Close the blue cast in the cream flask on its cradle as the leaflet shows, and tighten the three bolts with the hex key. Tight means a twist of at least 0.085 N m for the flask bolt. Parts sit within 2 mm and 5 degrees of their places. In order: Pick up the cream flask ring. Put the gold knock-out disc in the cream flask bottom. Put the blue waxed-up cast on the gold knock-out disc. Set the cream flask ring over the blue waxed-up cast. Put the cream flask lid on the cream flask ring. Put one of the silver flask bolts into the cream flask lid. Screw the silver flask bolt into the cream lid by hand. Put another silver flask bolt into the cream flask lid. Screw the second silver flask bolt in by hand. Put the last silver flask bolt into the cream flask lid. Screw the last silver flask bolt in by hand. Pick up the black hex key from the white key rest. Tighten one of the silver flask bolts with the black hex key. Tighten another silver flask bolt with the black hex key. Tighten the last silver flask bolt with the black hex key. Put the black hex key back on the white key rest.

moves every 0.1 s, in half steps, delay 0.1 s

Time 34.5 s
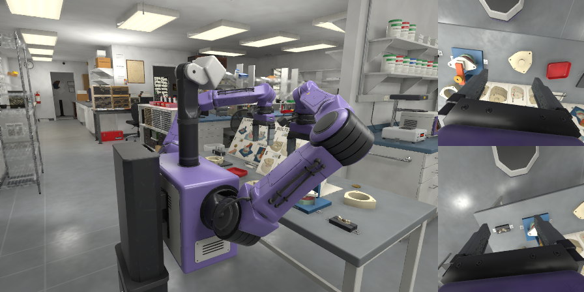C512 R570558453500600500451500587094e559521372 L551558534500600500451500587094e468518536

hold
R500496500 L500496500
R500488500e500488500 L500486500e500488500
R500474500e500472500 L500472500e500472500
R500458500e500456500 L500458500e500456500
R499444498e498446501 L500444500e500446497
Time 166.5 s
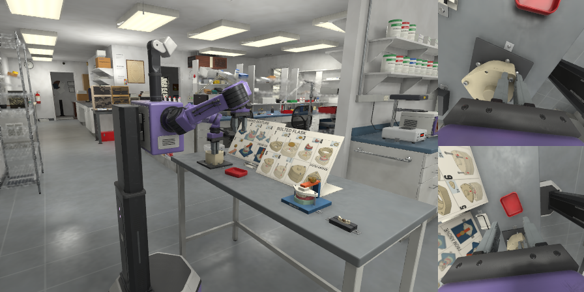C512 R529554589500600500416500446050e517505506 L496596631500600501439500421016e439543692

L500498500500348500500
L498500501499348498500e500458503
L498500501500348500500
L498500501500348500500e502452496
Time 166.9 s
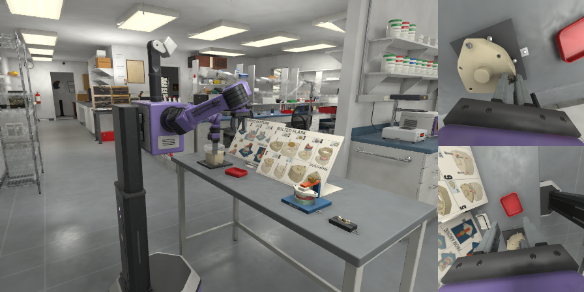C512 R529554589500600500416500446050e517505506 L496596631500600500519500402016e440535693

L499498498500348500500e502454496
L500498500500348500500
L499498498500348500500e503450490
L500500500500348500500
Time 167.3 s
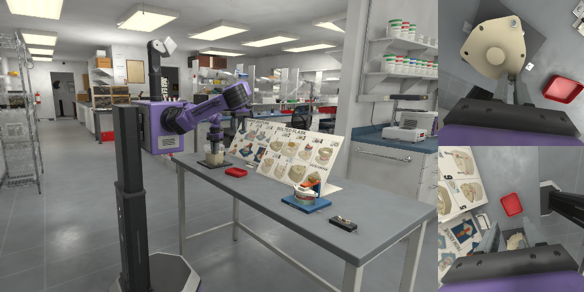C512 R529554589500600500416500446050e517505506 L496596631500600500587500451016e440527692

L500500500500348500500e502450486
L500500500500348500500
L500500500500348500500e503448480
L500498500500350500500e503448478
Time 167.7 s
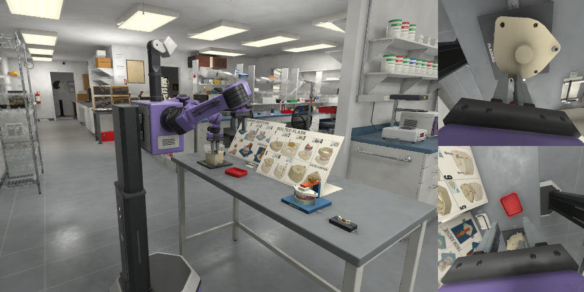C512 R529554589500600500416500446050e517505506 L496596631500600500594500534016e440519690

L500498500500350500500e502448476
L500498500500348500500e501448474
L500500500500348500500
L500500500500348500500e500446467
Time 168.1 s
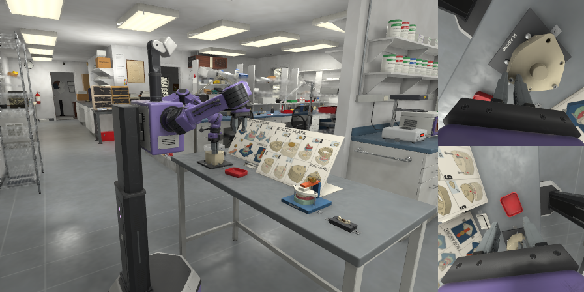C512 R529554589500600500416500446050e517505506 L496596631500600500536500593016e441510686

L500498500500348500500
L500498500500348500500e499446458
L501498502500348500500
L500500500500350500500e499446448
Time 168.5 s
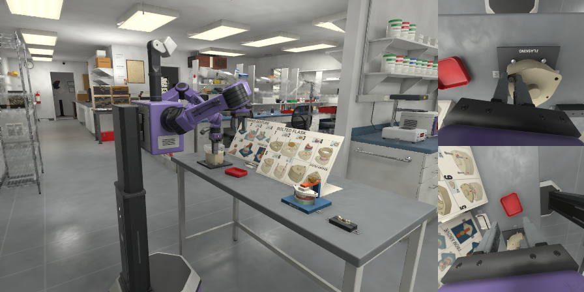C512 R529554589500600500416500446050e517505506 L496596631500600500453500588016e441500679

L501500502500358500500
L500500500500396500500e499464463
hold
hold
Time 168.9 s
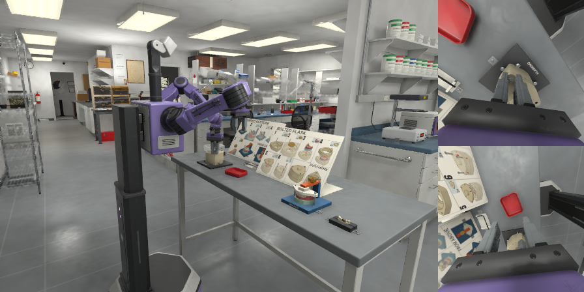C512 R529554589500600500416500446050e517505506 L496596631500600500404500528016e441492671

hold
hold
L500500500502500499500
hold
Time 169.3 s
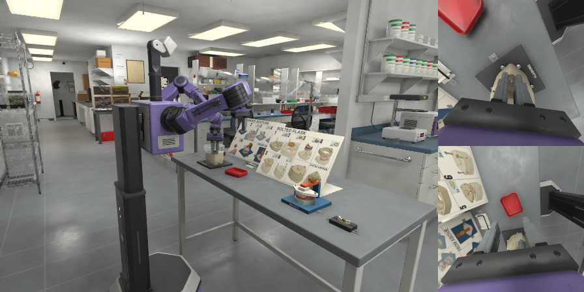C512 R529554589500600500416500446050e517505506 L496596631500600500402500519016e441492670

hold
hold
L498500501500500500496
hold
